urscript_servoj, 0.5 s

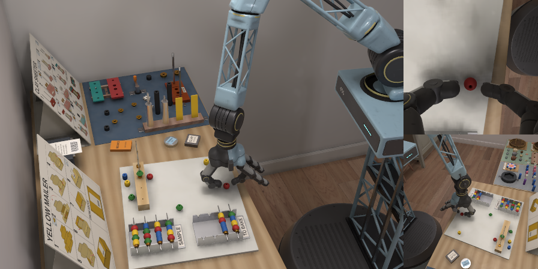R joints 11 48 20 123 -49 20 -131, 570 56 26, -3 0 -100, -100 -3 3, 31, tips 0 -29 158, 30 124 157, 0 25 160, -30 123 159. Torso joints 585. Camera 841 1237 1228, -12 -76 -63, -99 16 0
servoj([0.1999, 0.8317, 0.3557, 2.1446, -0.8604, 0.3473, -2.2883])
rq_move(204)
set_thumb([0.000, -0.029, 0.158])
set_index([0.030, 0.124, 0.157])
set_middle([0.000, 0.025, 0.160])
set_ring([-0.030, 0.123, 0.159])
set_torso([0.585])

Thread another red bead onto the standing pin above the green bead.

servoj([0.1866, 0.8413, 0.3409, 2.1439, -0.8713, 0.3330, -2.2764])
rq_move(213)
set_thumb([0.000, -0.025, 0.158])
set_middle([0.000, 0.022, 0.160])
set_ring([-0.030, 0.125, 0.156])
